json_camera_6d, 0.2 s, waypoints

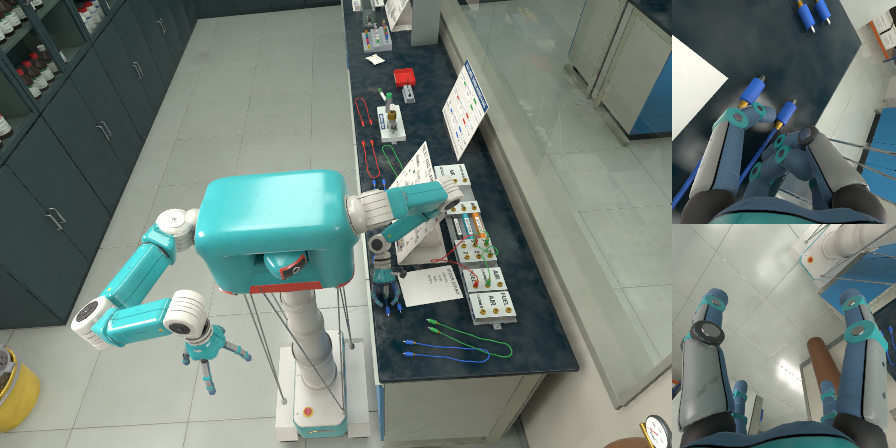R -278 316 1011, 8 66 74, 100 -8 -5, 126, tips 0 -73 123, 72 0 123, 0 72 123, -72 0 123. L 181 281 1548, 12 99 5, 2 5 -100, 0, tips 0 -17 96, 20 0 123, 0 16 70, -20 0 123. Base. Camera 2226, -8 -66 -74
{"right": {"position": [-0.278, 0.316, 1.011], "rotation": [-0.026, -0.744, 0.667, 0.996, -0.076, -0.046], "gripper": 0.126, "thumb": [0.000, -0.073, 0.123], "index": [0.072, 0.000, 0.123], "middle": [0.000, 0.072, 0.123], "ring": [-0.072, 0.000, 0.123]}, "left": {"position": [0.181, 0.281, 1.548], "rotation": [0.993, -0.119, 0.013, 0.018, 0.048, -0.999], "gripper": 0.000, "thumb": [0.000, -0.017, 0.096], "index": [0.020, 0.000, 0.123], "middle": [0.000, 0.016, 0.070], "ring": [-0.020, 0.000, 0.123]}, "base": [0.000, 0.000, 0.000]}

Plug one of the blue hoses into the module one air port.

{"right": {"position": [-0.278, 0.315, 1.011], "rotation": [-0.026, -0.744, 0.668, 0.996, -0.076, -0.046], "gripper": 0.126, "thumb": [0.000, -0.073, 0.123], "index": [0.072, 0.000, 0.123], "middle": [0.000, 0.072, 0.123], "ring": [-0.072, 0.000, 0.123]}, "left": {"position": [0.182, 0.289, 1.554], "rotation": [0.994, -0.110, 0.005, 0.011, 0.050, -0.999], "gripper": 0.000, "thumb": [0.000, -0.023, 0.085], "index": [0.020, 0.000, 0.123], "middle": [0.000, 0.018, 0.079], "ring": [-0.020, 0.000, 0.123]}, "base": [0.000, 0.000, 0.000]}
